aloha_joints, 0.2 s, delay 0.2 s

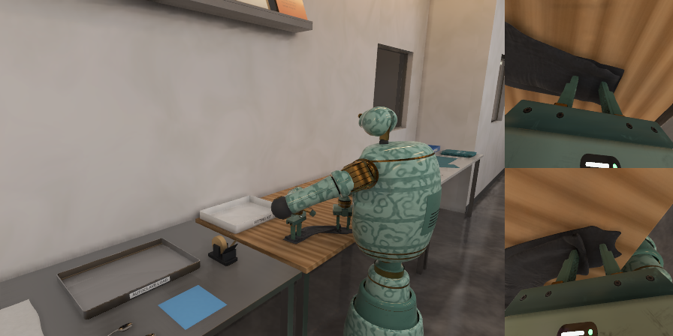R joints 37 31 -67 128 93 -137 5, 293 -105 21, 1 0 -100, -82 -58 -1, 40. L joints 65 37 -83 107 94 -103 106, 415 145 19, 0 0 -100, -5 100 0, 39. Torso joints 324. Base. Camera -474 1359 706, 68 -70 -22, -71 -70 -1
[1.143, 0.640, -1.457, 1.875, 1.646, -1.805, 1.846, 0.36, 0.654, 0.535, -1.167, 2.241, 1.617, -2.386, 0.089, 0.36, 0.324, 0.000, 0.000, 0.000]

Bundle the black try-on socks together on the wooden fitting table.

[1.198, 0.653, -1.456, 1.918, 1.720, -1.849, 1.886, 0.42, 0.745, 0.547, -1.201, 2.288, 1.738, -2.426, 0.195, 0.41, 0.324, 0.000, 0.000, 0.000]
